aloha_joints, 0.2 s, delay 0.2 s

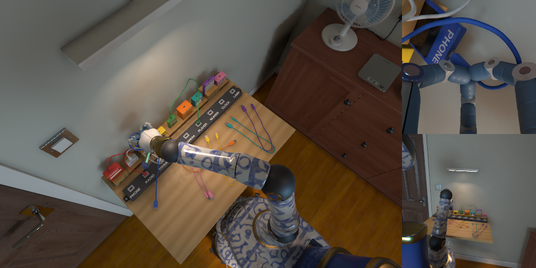R joints 13 20 35 91 -46 26 44, 695 130 178, 78 7 -63, 62 4 78, 0, tips 0 -7 131, 8 3 134, -8 3 134. Torso joints 395. Base. Camera 271 229 1052, 26 -29 -92, -73 -68 0
[0.219, 0.355, 0.603, 1.592, -0.805, 0.462, 0.769, 0.00, 0.000, -0.007, 0.131, 0.008, 0.003, 0.134, -0.008, 0.003, 0.134, 0.395, 0.000, 0.000, 0.000]

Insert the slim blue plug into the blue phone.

[0.206, 0.358, 0.586, 1.606, -0.825, 0.447, 0.793, 0.15, 0.000, 0.011, 0.116, -0.019, -0.011, 0.105, 0.020, -0.012, 0.103, 0.395, 0.000, 0.000, 0.000]
